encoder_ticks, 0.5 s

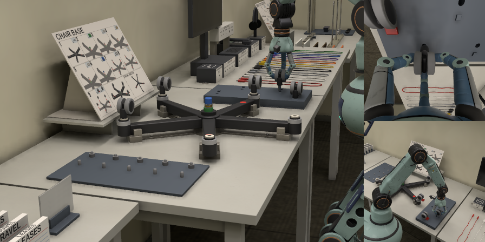R joints 37 30 117 10 28 -15, 328 -262 91, 0 1 -100, 86 -50 -1, 36, tips 0 -27 145, 23 15 145, -21 12 144. Torso joints 285. Base. Camera -111 2016 582, 34 -90 -28, -94 -34 -2
2469,2387,3385,2161,2362,1872,36,0,-27,145,23,15,145,-21,12,144,285,0,0,2048

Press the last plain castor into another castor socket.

2385,2240,3465,2127,2422,1989,22,0,3,130,-11,-10,119,11,-6,123,285,0,0,2048
